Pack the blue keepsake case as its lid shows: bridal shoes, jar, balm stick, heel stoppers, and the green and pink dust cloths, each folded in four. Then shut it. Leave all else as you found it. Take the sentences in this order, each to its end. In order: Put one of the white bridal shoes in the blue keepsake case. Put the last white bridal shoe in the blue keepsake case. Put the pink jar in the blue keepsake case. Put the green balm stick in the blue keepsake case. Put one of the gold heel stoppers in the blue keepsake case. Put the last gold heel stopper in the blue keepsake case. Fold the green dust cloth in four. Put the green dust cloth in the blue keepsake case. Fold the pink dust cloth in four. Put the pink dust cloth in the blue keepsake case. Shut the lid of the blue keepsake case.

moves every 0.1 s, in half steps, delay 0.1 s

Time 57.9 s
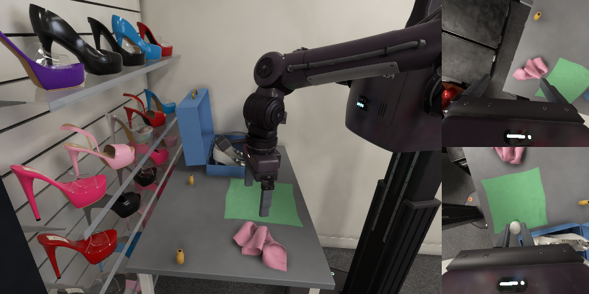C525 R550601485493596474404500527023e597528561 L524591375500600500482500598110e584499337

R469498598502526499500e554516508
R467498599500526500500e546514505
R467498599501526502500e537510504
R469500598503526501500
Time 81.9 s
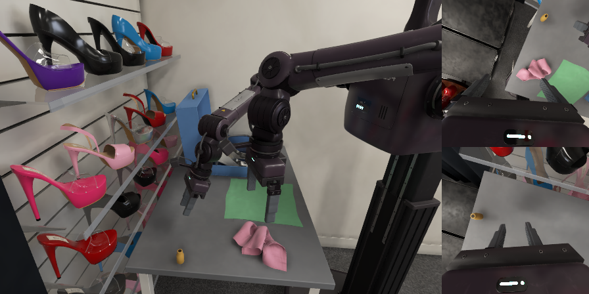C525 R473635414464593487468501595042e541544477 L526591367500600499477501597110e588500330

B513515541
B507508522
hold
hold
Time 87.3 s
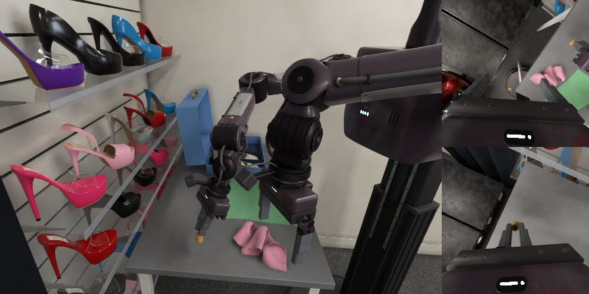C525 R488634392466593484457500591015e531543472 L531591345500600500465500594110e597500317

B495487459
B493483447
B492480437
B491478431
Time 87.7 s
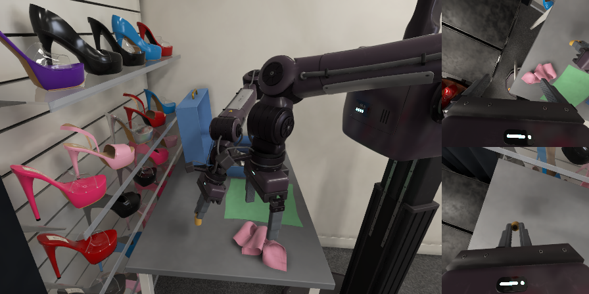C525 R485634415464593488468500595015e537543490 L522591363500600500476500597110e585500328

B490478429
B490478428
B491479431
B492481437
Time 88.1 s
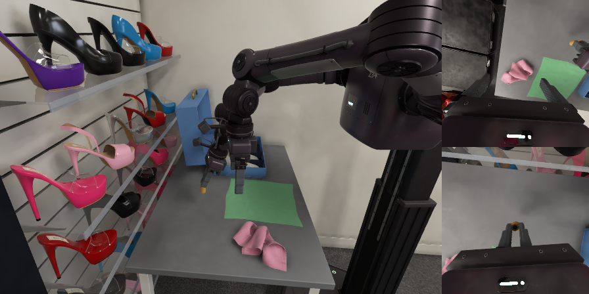C525 R488634460463593496489500599015e554543521 L513591401500600500498500600110e566500353

B493484446
B495487457
B496490470
B498495484
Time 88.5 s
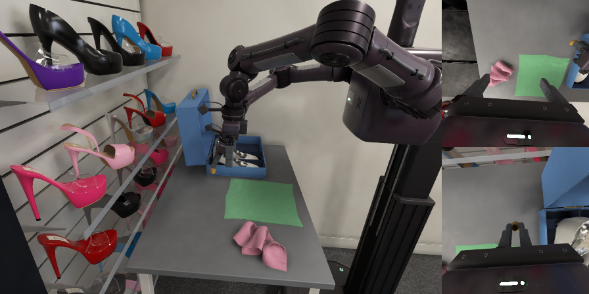C525 R496634494462593502506500600015e572543542 L511591432500600500515500599110e555500375

hold
hold
hold
hold
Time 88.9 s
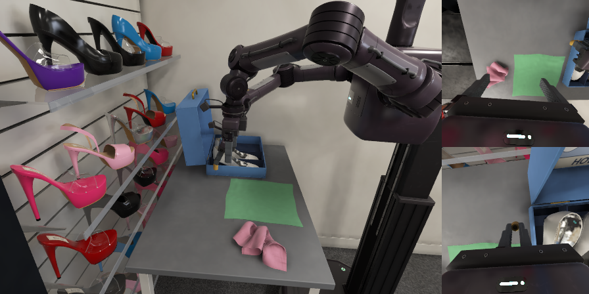C525 R498634499463593503509500600015e575544545 L511591436500600500518500598110e554500378

hold
hold
hold
hold
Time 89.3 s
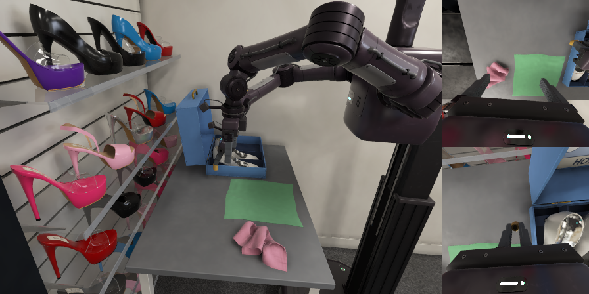C525 R498634499463593503509500600015e575543545 L511591436500600500517500598110e554500378

hold
R513476502
R525452504
R537426508
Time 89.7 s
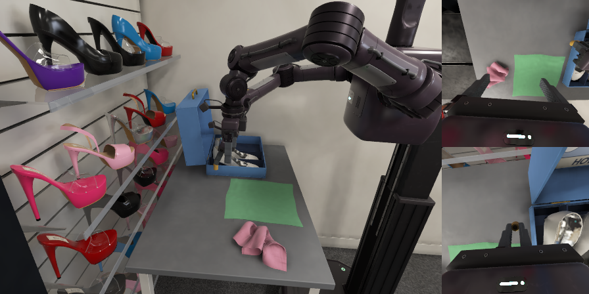C525 R499632499463593503509500600015e576543546 L511591436500600500517500598110e554500378

R546408509
R550400508e517456530
R550400510e517448530
R547404513e518442526
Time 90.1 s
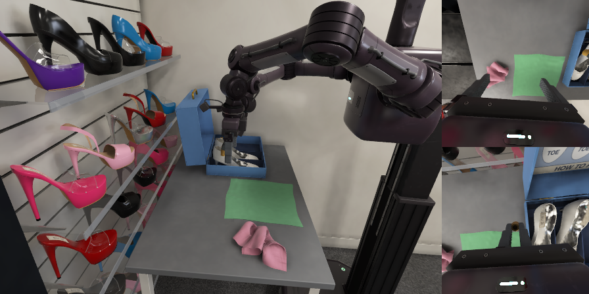C525 R508614500462592503509500600015e580535554 L511591436500600500518500598110e554500378

R543412521e523428524
R538424535e534426528
R535442551e544440533
R527460571e550466538
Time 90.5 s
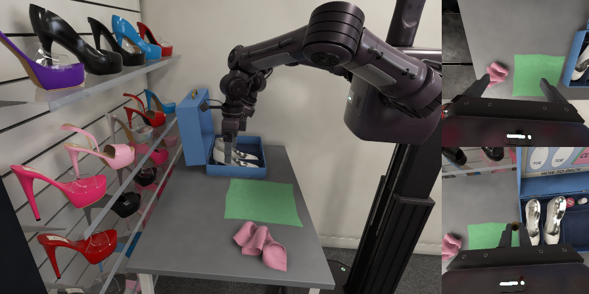C525 R517595505462592503509500600015e586520561 L511591436500600500517500598110e554500378

R518474587e556490544
R514488599e561506546
R510496605500498500500e562512542
R509498607
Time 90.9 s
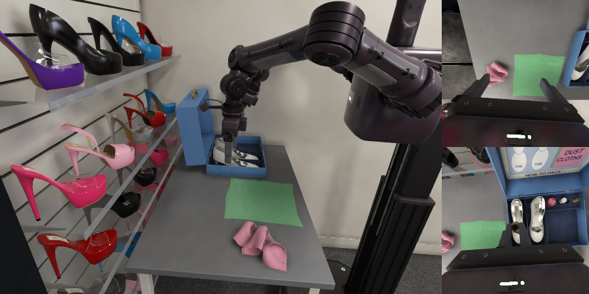C525 R521589523463593503509500600015e600516572 L511591436500600500518500598110e554500378

R511498609
R509498609
R509500607502500499500
R508498605
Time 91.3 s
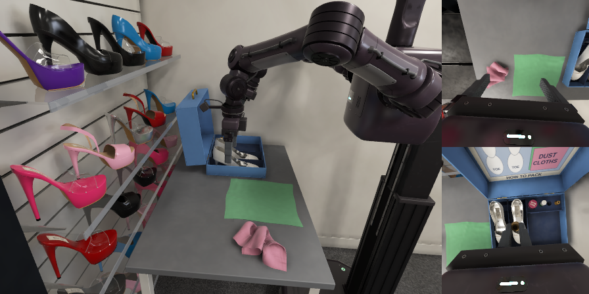C525 R522589548463593503508500600015e614520579 L511591436500600500517500598110e554500378

R508500605e529504509
R505506598e524502506
R500516589e510504503
R491530575e491510499
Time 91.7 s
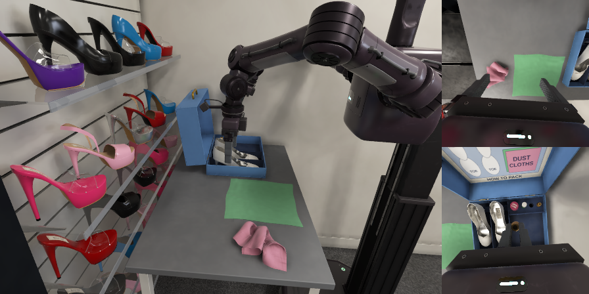C525 R524590571463593503508500600015e622522582 L511591436500600500517500598110e554500378

R483546559e480516497
R472566542e461520491
R465580527e450518486
R460588519
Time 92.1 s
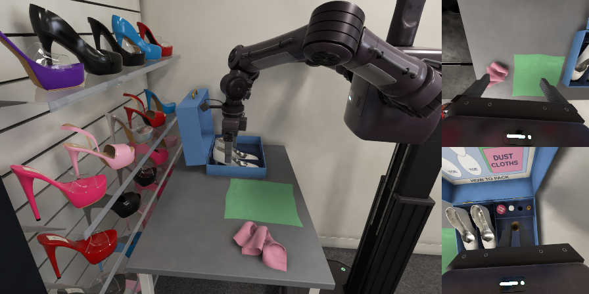C525 R520600585463593503508500600015e619525581 L511591436500600500517500598110e554500378

R458592513501498502500
R457598511
R457594511
R467576508
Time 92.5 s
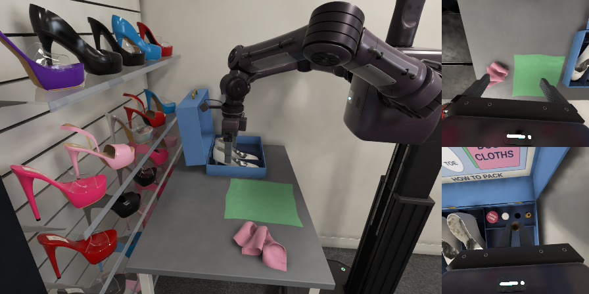C525 R510621590463593503507500600015e606531577 L511591436500600500517500598110e554500378

R475552502
R489524498
R499504496
hold
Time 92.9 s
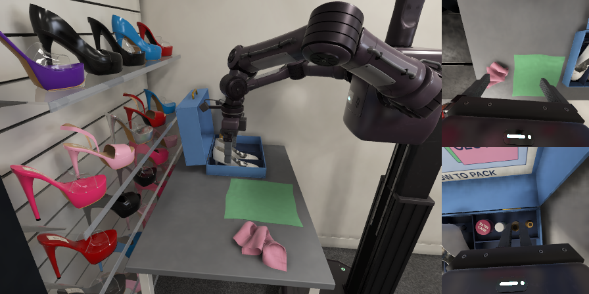C525 R504634592463593503507500600015e598538571 L511591436500600500517500598110e554500378

hold
hold
hold
R501498496
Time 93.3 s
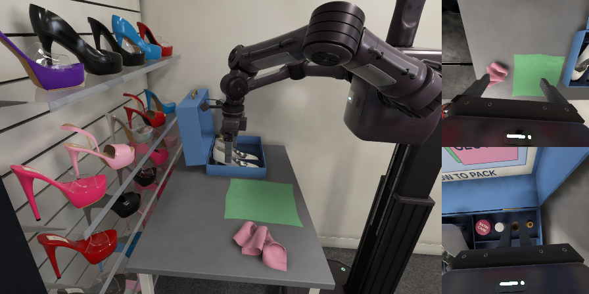C525 R504634592463593503507500600015e598539571 L511591436500600500517500598110e554500378

hold
R502496495
hold
hold
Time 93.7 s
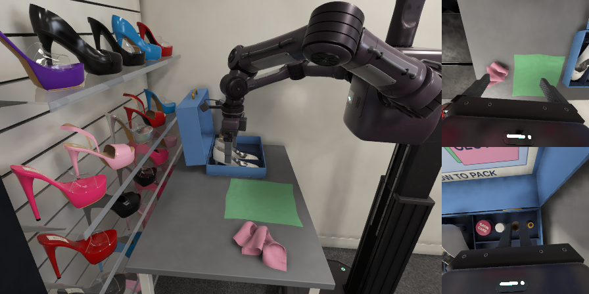C525 R504634591463593503507500600015e597539571 L511591436500600500517500598110e554500378

hold
R504508499
R504518499
R504522499
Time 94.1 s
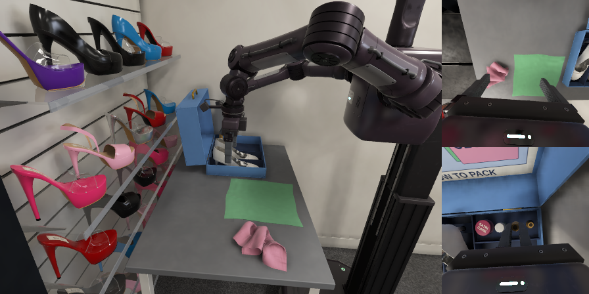C525 R504635591463593503507500600015e597539571 L511591436500600500517500598110e554500378

R506522500499502498500
R506516500
R503508497500500500500
R503508497
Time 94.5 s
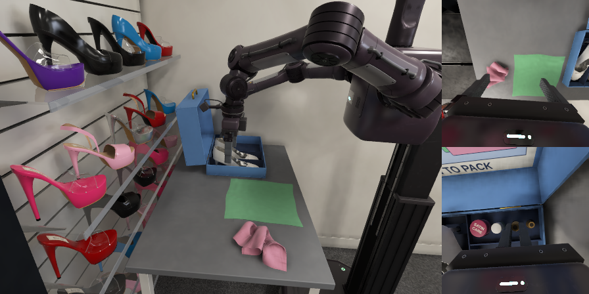C525 R504640592464593503508500600015e596542569 L511591436500600500517500598110e554500378

R503514497
R503522497
R503526497
R503522497
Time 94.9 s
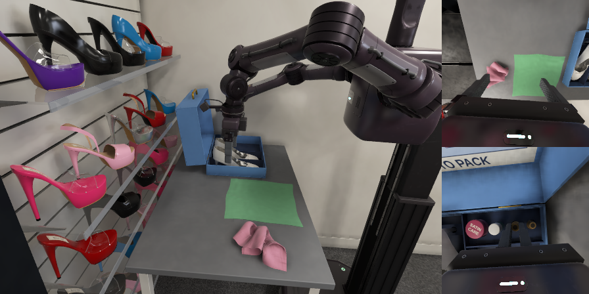C525 R504644592464593503508500600015e595544568 L511591436500600500517500598110e554500378

R504514499
R503506497
hold
R503496497
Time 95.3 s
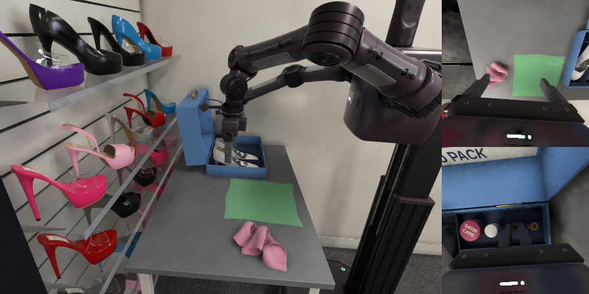C525 R504648592463593502507500600015e593547566 L511591436500600500517500598110e554500378

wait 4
R506496498
hold
hold
R503496497
hold
R503496497500500500510
R503496497500500500508
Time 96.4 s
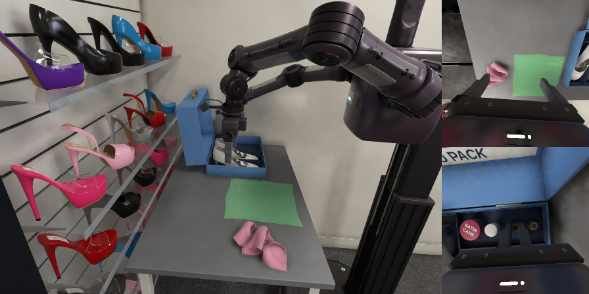C525 R505647592464593502508500600015e594547566 L511591436500600500517500598110e554500378

hold
hold
hold
hold
R503488497 L508500497500504500460
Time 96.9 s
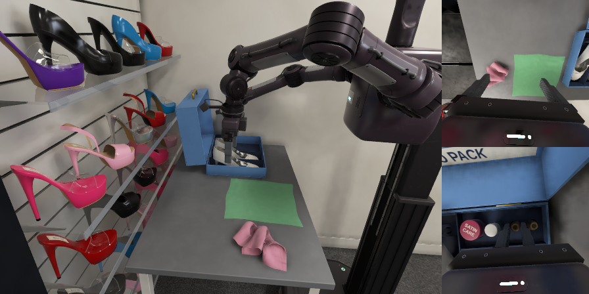C525 R505647592464593502508500600023e594547566 L511591436500600500517500598110e554500378

R503468497 L514504497500512500460
R503444497e504466511 L523506494500522500460
R507426495 L533510492500530500460
R515430484500490500500 L540512492501536502460
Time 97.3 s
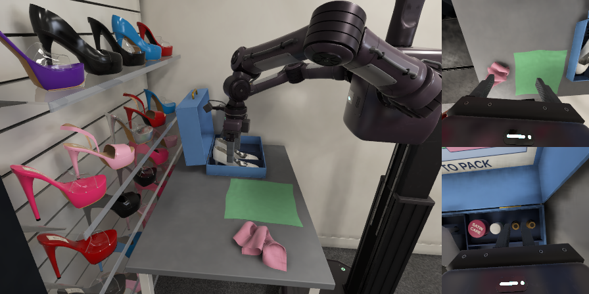C525 R504639592463593502507500600023e595542569 L514592436500600500529500596083e555500377

R530460464501478497500 L540512492501538502464
R541484449502470493500 L538512495500538500500
R543494442502464493500 L538514495499538498500
R545498441500462494500 L538514493502538499500e504496494
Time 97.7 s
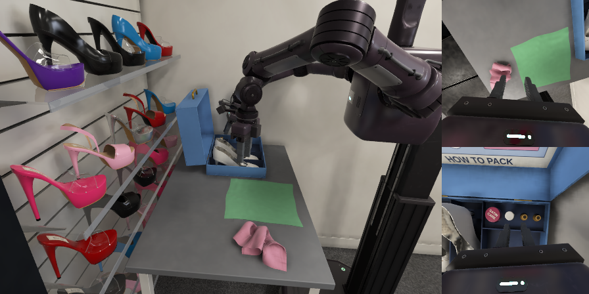C525 R511631584466594497490499600023e602535574 L523595435500600500555500583040e556500373

R545498441501464496500 L538512493502538499500
R549498440502464495517 L540512492500538500500
R549498442504464494500 L540512492500536500500
R546498443504464494500e506488504 L538512495500536500500
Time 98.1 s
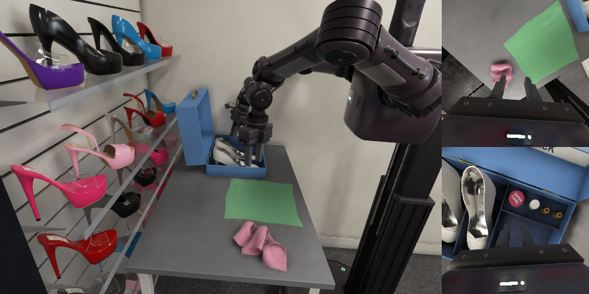C525 R521632571472595490463499593023e608533577 L531598434500600500577500564040e557499371

R545498441505464496500e506486504 L538514493500538500500
R546498443505464496500 L538514493500538500500
R547498443505464496500 L538512495500536500500
R546500443505462496500 L540512494500536500500e502496499
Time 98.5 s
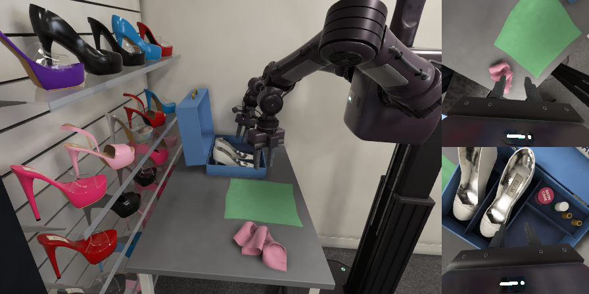C525 R531632559478597487439497579040e612530579 L539602433500600500592500540040e558499369

R546498443505462496500 L540512492500538500500e502496499
R546498445505464496500 L538514493500538500500e500498500
R546498443505464496500 L538516495500536500500e498500501
R546500443505464496500 L538518493500536500500e498504501
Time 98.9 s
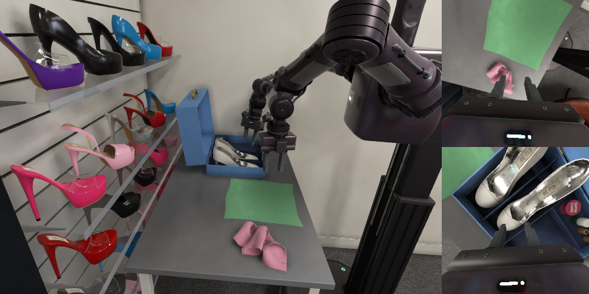C525 R540632547485598485419496559040e614529580 L547605432500600500599500512040e559498368

R546500443506464498500 L538522493500538500500e494512500
R548498445506464498500 L538528495500538500500e488528496
R546498445505464496500 L538534495502538499500e487532498
R546500445505464496500 L540540492500538500500e485536499
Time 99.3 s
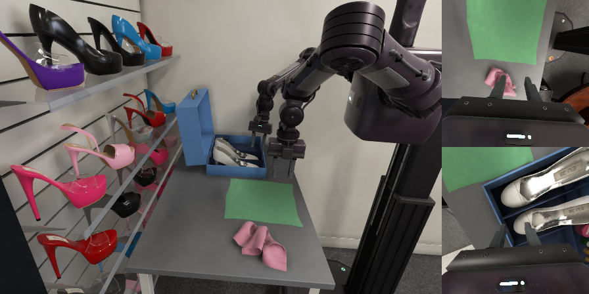C525 R550632535491599486406496534040e613528580 L555610431500600500599500483040e558501368

R546498445506464498500 L538542493500536500500e482550498
R546498445507462495500 L538548495500536500500e481564494
R544498444507464495500 L538550495500538500500e483560500
R546502445506464498500 L538554493500538500500e487560498
